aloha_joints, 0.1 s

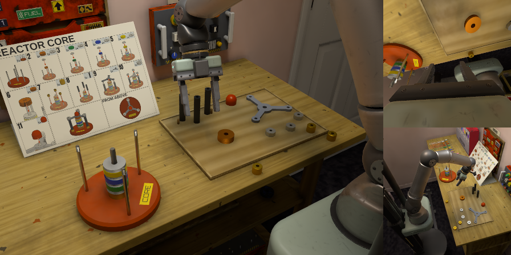R joints -12 25 7 101 12 78 27, 424 177 1002, -46 12 -88, -24 -97 -1, 63. Torso joints 500. Base. Camera -211 582 1479, 70 -42 -58, -51 -86 1
[-0.209, 0.438, 0.119, 1.762, 0.214, 1.368, 0.476, 0.57, 0.500, 0.000, 0.000, 0.000]

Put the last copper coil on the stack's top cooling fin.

[-0.145, 0.459, 0.088, 1.798, 0.182, 1.330, 0.387, 0.57, 0.500, 0.000, 0.000, 0.000]
